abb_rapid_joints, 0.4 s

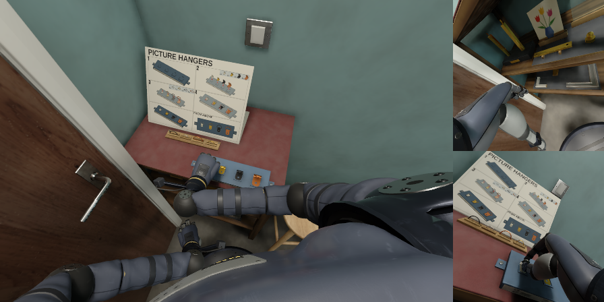R joints 22 12 -72 92 -41 -105 108, 473 -84 894, 46 -22 -86, 61 -62 49, 0, tips 15 41 124, 16 56 126, 6 45 63, -10 43 56, -22 42 51. L joints 27 14 -114 72 -16 -64 121, 291 45 641, 0 0 -100, -100 0 0, 96, tips 15 12 123, 21 -106 124, 4 -106 125, -13 -107 122, -28 -104 102. Torso joints 837. Base. Head -21 57. Camera 115 -26 1535, 50 -20 -84, -37 -93 0
T_ROB_R: MoveAbsJ [21.8,12.0,-72.3,92.5,-41.3,-104.8,107.9], vmax, fine, tool0;
T_ROB_R: g_MoveTo 0.0;
T_ROB_R: Set_thumb [15.3,40.8,124.1];
T_ROB_R: Set_index [16.2,56.5,125.6];
T_ROB_R: Set_middle [6.5,45.0,62.8];
T_ROB_R: Set_ring [-10.4,43.4,55.6];
T_ROB_R: Set_little [-22.0,41.7,50.8];
T_ROB_L: MoveAbsJ [27.2,14.1,-114.1,72.1,-16.2,-64.1,121.5], vmax, fine, tool0;
T_ROB_L: g_MoveTo 96.0;
T_ROB_L: Set_thumb [15.1,12.0,123.1];
T_ROB_L: Set_index [21.1,-105.7,124.2];
T_ROB_L: Set_middle [4.0,-106.2,125.3];
T_ROB_L: Set_ring [-12.5,-106.9,121.5];
T_ROB_L: Set_little [-28.1,-104.4,102.2];
Set_torso [837.5];
Set_base [0.0,0.0,0.0];
Set_head [-21.5,57.5];

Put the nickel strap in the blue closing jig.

T_ROB_R: MoveAbsJ [21.8,12.0,-72.4,92.4,-41.3,-104.7,107.9], vmax, fine, tool0;
T_ROB_R: g_MoveTo 5.6;
T_ROB_R: Set_thumb [14.9,30.8,124.8];
T_ROB_R: Set_index [15.3,60.6,125.5];
T_ROB_R: Set_middle [6.5,44.4,69.5];
T_ROB_R: Set_ring [-10.4,40.7,63.6];
T_ROB_R: Set_little [-21.0,39.3,57.7];
Set_base [0.1,0.0,0.0];
Set_head [-21.4,57.4];
